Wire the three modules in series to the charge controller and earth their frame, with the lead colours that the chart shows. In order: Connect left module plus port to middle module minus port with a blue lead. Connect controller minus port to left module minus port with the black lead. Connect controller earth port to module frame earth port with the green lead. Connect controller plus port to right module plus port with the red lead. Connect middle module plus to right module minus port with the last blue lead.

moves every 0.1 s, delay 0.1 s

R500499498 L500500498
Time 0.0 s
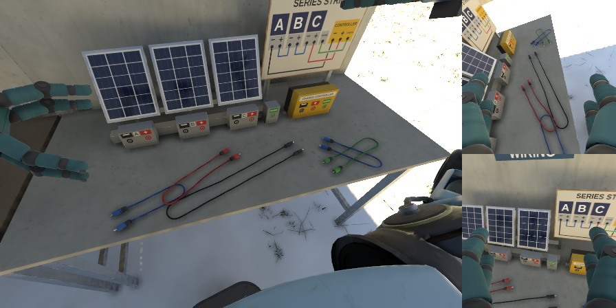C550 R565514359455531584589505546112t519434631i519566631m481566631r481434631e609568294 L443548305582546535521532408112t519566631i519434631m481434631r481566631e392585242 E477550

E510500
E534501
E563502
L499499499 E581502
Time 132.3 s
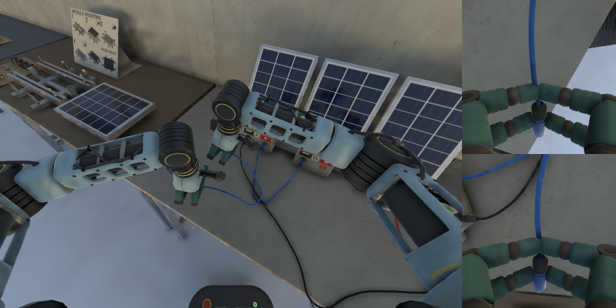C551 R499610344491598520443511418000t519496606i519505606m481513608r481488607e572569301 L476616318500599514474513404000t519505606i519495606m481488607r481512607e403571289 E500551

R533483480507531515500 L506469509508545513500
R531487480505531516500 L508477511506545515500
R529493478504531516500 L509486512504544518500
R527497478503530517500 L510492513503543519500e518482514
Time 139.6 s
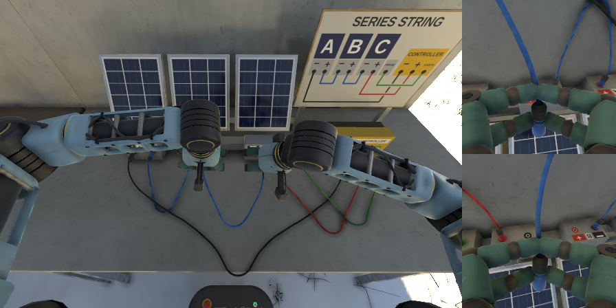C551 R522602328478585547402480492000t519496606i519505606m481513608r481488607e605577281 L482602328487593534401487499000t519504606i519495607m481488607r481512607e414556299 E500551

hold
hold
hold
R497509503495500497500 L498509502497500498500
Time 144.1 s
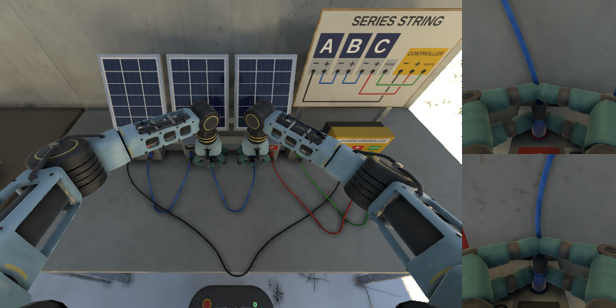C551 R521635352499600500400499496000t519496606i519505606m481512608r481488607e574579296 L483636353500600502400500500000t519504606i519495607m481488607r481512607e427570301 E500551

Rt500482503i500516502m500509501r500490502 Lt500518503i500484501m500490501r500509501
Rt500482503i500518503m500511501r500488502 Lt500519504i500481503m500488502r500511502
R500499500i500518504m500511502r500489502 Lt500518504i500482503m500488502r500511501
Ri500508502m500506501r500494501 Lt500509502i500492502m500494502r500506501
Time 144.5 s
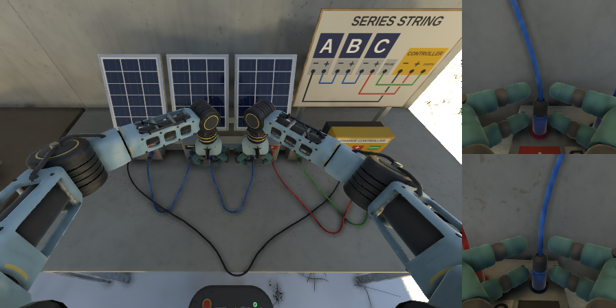C551 R521635353499600500400499496024t519479609i519519608m481520608r481480609e573579297 L483635353500600502400500500023t519521608i519481608m481480608r481521609e427569301 E500551

Rt500499500i500502500m500502500r500499500 Lt500501500m500499500r500501500
R500497498 L500497498t500498500i500501500m500501500
R500489497m500499500 L500489497i500501500
R500479495i500499500 L500479495
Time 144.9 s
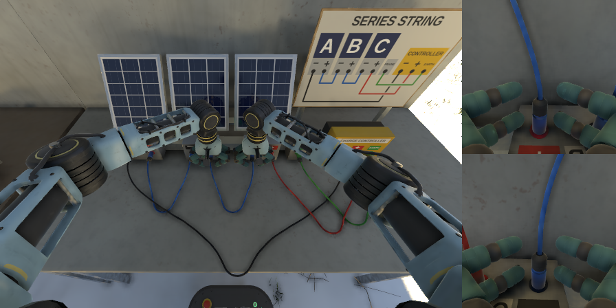C551 R521635353500600500400500496031t519477609i519524609m481524609r481476609e574579296 L484635353500600502400500500031t519524609i519476609m481477609r481524609e427569301 E500551

R500471489 L500471489
R502467482t500496502i500504502m500504502r500496502 L498467481t500504502i500496502m500496502r500504502
R508463472502500500500t500486511i500515511m500515511r500485511 L491462472502500500500t500514511i500485511m500485511r500515511
R519460466505500500500t500486511e538492490 L481460467505500500500t500514511r500514511
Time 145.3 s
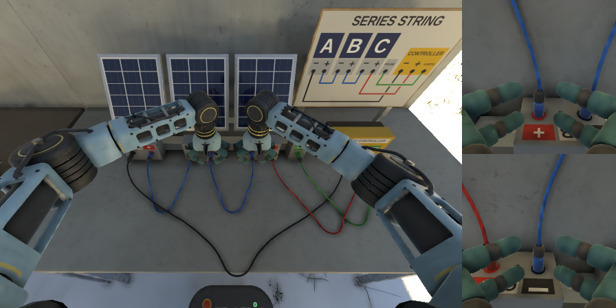C551 R521626349499600500400499496032t519476609i519524609m481524609r481476609e577577296 L483626350500600502400500500031t519524610i519476609m481476609r481524609e423566301 E500551

R535463467511501500500 L465463468511500500500t500510507
R550469473515502500500 L450468473515500500500e440484469
R560474478518502500500 L439473478517500501500
R563476481519502500500 L436476481518500501500
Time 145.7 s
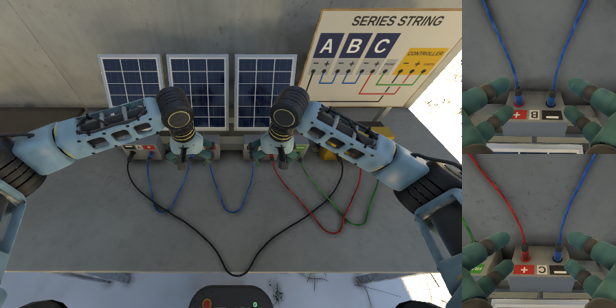C551 R534612339499599516400499497060t519462620i519538620m481538620r481462620e594575290 L470612339501598517400501500059t519538620i519462620m481462620r481538620e405562294 E500551

R560479483518502499500 L438479483517500501500
R555482484516502499500 L444482484516500501500
R544485487513502499500 L455485488513500501500
R532489491510501500500 L467489491509500501500
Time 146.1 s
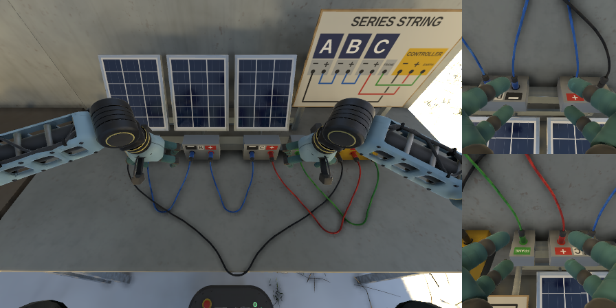C550 R553605334500593536400500499060t519462620i519538620m481538620r481462620e615569272 L450605335501593536400500500060t519538620i519462620m481462620r481538620e385557275 E500551

R519494495 L481494495505500501500
hold
hold
hold
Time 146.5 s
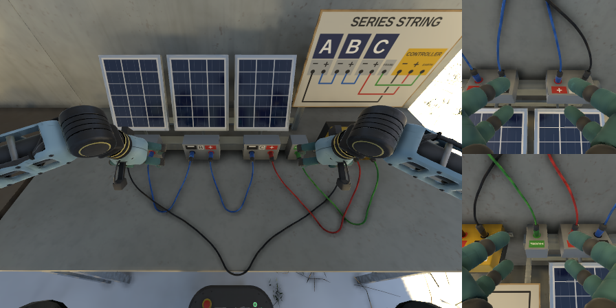C550 R562603332500590544400500500060t519462620i519538620m481538620r481462620e622564262 L442603333500590544400500501060t519538620i519462620m481462620r481538620e379555265 E500551

hold
hold
hold
hold
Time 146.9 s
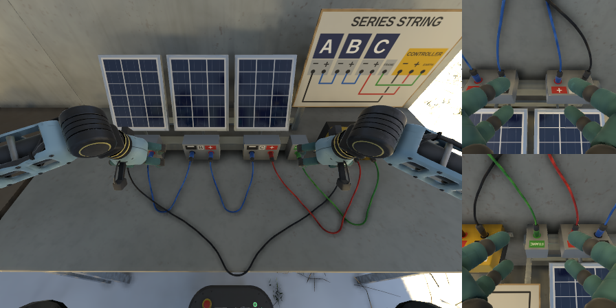C550 R562603332500590544400500500060t519462620i519538620m481538620r481462620e622564262 L442603333500590544400499501060t519538620i519462620m481462620r481538620e379555265 E500551

hold
hold
hold
hold
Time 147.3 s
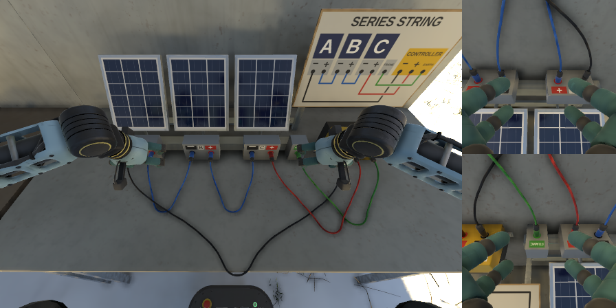C550 R562603332500590544400500500060t519462620i519538620m481538620r481462620e622564262 L442603333500590544400499501060t519538620i519462620m481462620r481538620e379555265 E500551

hold
hold
hold
hold
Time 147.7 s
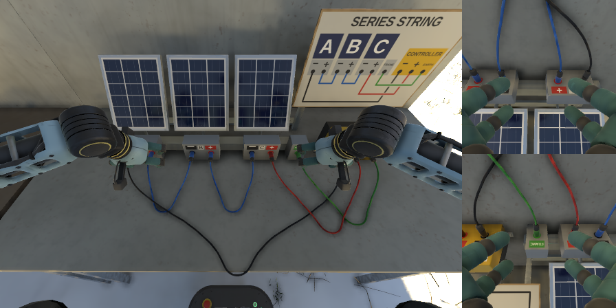C550 R562603332500590544400500500060t519462620i519538620m481538620r481462620e622564262 L442603333500590544400499501060t519538620i519462620m481462620r481538620e379555265 E500551

done
